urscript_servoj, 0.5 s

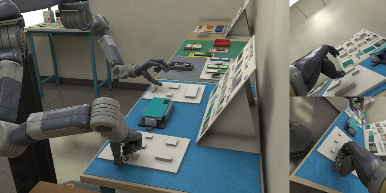R joints 58 45 -59 81 76 -99 -78, 449 -247 3, 0 0 -100, 1 100 0, 10, tips 18 29 107, 18 65 108, 7 44 74, -10 40 66, -21 39 60. L joints 95 69 -147 105 -107 -60 157, 441 264 79, 89 -22 -41, -40 10 -91, 61, tips 15 -9 124, 24 -85 125, 7 -85 125, -10 -40 66, -21 -39 59. Torso joints 542. Base. Camera 749 -922 528, -29 87 -40, 95 30 -4
servoj([1.0051, 0.7838, -1.0339, 1.4156, 1.3325, -1.7235, -1.3573]) # right
rq_move(229) # right
set_thumb([0.018, 0.029, 0.107]) # right
set_index([0.018, 0.065, 0.108]) # right
set_middle([0.007, 0.044, 0.074]) # right
set_ring([-0.010, 0.040, 0.066]) # right
set_little([-0.021, 0.039, 0.060]) # right
servoj([1.6594, 1.2106, -2.5628, 1.8324, -1.8691, -1.0404, 2.7457]) # left
rq_move(93) # left
set_thumb([0.015, -0.009, 0.124]) # left
set_index([0.024, -0.085, 0.125]) # left
set_middle([0.007, -0.085, 0.125]) # left
set_ring([-0.010, -0.040, 0.066]) # left
set_little([-0.021, -0.039, 0.059]) # left
set_torso([0.542])
set_base([0.000, 0.000, 0.0000])

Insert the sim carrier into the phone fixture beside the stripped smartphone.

servoj([1.0060, 0.7796, -1.0357, 1.4145, 1.3285, -1.7205, -1.3605]) # right
rq_move(248) # right
set_thumb([0.018, 0.034, 0.107]) # right
set_index([0.018, 0.060, 0.108]) # right
servoj([1.6585, 1.2104, -2.5619, 1.8318, -1.8682, -1.0398, 2.7470]) # left
rq_move(92) # left
set_ring([-0.010, -0.040, 0.067]) # left
set_base([0.000, 0.000, -0.0002])
